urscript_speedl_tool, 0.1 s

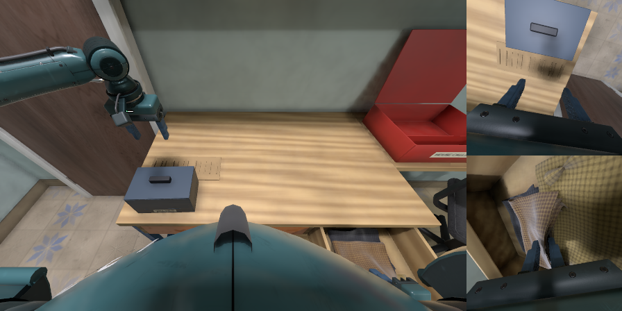R 424 611 50, -1 76 65, -1 65 -76, 18. L -239 322 363, 0 99 10, -100 0 0, 73. Base. Head 0 49. Camera 1297, 0 75 66, 100 0 0

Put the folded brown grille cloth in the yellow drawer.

speedl(in_tool([-0.003, 0.028, -0.045, -0.11, -0.01, 0.01]), a=5) # right
rq_move(213) # right
speedl(in_tool([0.000, 0.000, 0.000, 0.00, 0.00, 0.00]), a=5) # left
rq_move(85) # left
set_base([0.000, 0.000, 0.00])
set_head([0.00, 0.00])
